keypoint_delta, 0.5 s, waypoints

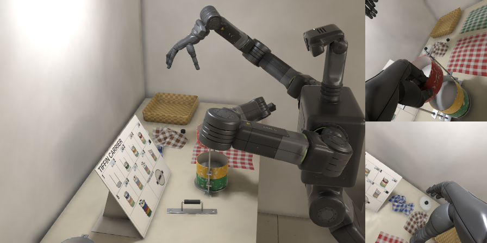R 2 499 1520, 0 100 0, -98 0 20, 96, tips 15 -12 123, 21 106 124, 4 106 125, -13 107 122, -28 104 102. L 172 716 1322, -17 98 14, 58 21 -79, 0, tips 16 -40 123, 21 -55 126, 4 -50 124, -12 -49 122, -27 -55 109. Base. Camera 954, 0 44 90, 100 0 0

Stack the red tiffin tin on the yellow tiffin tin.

R500500500500500501500501501 L500542500500501500500501500t497466480i497525487m500506497r501504498l500502499 B500500500
